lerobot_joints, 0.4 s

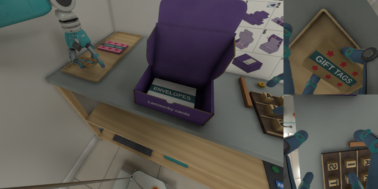R joints 22 38 -22 114 54 -96 89, 412 -237 922, 14 26 -95, 70 -70 -9, 94, tips 0 -54 123, 54 0 123, 0 53 123, -54 0 123. L joints 26 47 -25 89 52 -94 24, 449 394 860, 1 0 -100, -100 0 -1, 49, tips 0 31 123, 78 0 121, 0 -32 123, -84 0 118. Torso joints 536. Base. Head 21 49. Camera 148 28 1126, 61 24 -76, 36 -93 0
{"right_j1.pos": 21.9, "right_j2.pos": 38.3, "right_j3.pos": -22.1, "right_j4.pos": 114.3, "right_j5.pos": 53.7, "right_j6.pos": -96.5, "right_j7.pos": 88.8, "right_grip.pos": 74, "right_thumb_x.pos": 0.0, "right_thumb_y.pos": -53.8, "right_thumb_z.pos": 123.0, "right_index_x.pos": 54.1, "right_index_y.pos": 0.0, "right_index_z.pos": 123.2, "right_middle_x.pos": 0.0, "right_middle_y.pos": 53.1, "right_middle_z.pos": 122.8, "right_ring_x.pos": -53.6, "right_ring_y.pos": 0.0, "right_ring_z.pos": 123.1, "left_j1.pos": 25.7, "left_j2.pos": 46.7, "left_j3.pos": -24.8, "left_j4.pos": 89.4, "left_j5.pos": 52.1, "left_j6.pos": -93.9, "left_j7.pos": 23.8, "left_grip.pos": 39, "left_thumb_x.pos": 0.0, "left_thumb_y.pos": 30.7, "left_thumb_z.pos": 122.9, "left_index_x.pos": 78.2, "left_index_y.pos": 0.0, "left_index_z.pos": 120.5, "left_middle_x.pos": 0.0, "left_middle_y.pos": -31.8, "left_middle_z.pos": 122.9, "left_ring_x.pos": -83.6, "left_ring_y.pos": 0.0, "left_ring_z.pos": 118.0, "t1.pos": 535.8, "forward.pos": 0.0, "left.pos": 0.0, "turn_left.pos": 0.0, "pan.pos": 21.3, "tilt.pos": 49.2}

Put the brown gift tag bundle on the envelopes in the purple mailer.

{"right_j1.pos": 21.9, "right_j2.pos": 38.3, "right_j3.pos": -22.1, "right_j4.pos": 114.3, "right_j5.pos": 53.7, "right_j6.pos": -96.5, "right_j7.pos": 88.8, "right_grip.pos": 74, "right_thumb_x.pos": 0.0, "right_thumb_y.pos": -54.0, "right_thumb_z.pos": 123.0, "right_index_x.pos": 54.0, "right_index_y.pos": 0.0, "right_index_z.pos": 123.3, "right_middle_x.pos": 0.0, "right_middle_y.pos": 53.5, "right_middle_z.pos": 122.7, "right_ring_x.pos": -53.8, "right_ring_y.pos": 0.0, "right_ring_z.pos": 123.0, "left_j1.pos": 25.5, "left_j2.pos": 46.7, "left_j3.pos": -24.8, "left_j4.pos": 90.6, "left_j5.pos": 52.1, "left_j6.pos": -94.5, "left_j7.pos": 24.5, "left_grip.pos": 27, "left_thumb_x.pos": 0.0, "left_thumb_y.pos": 12.2, "left_thumb_z.pos": 116.0, "left_index_x.pos": 75.5, "left_index_y.pos": 0.0, "left_index_z.pos": 121.8, "left_middle_x.pos": 0.0, "left_middle_y.pos": -5.8, "left_middle_z.pos": 112.9, "left_ring_x.pos": -79.9, "left_ring_y.pos": 0.0, "left_ring_z.pos": 120.2, "t1.pos": 535.7, "forward.pos": 0.0, "left.pos": 0.0, "turn_left.pos": 0.0, "pan.pos": 21.4, "tilt.pos": 49.1}
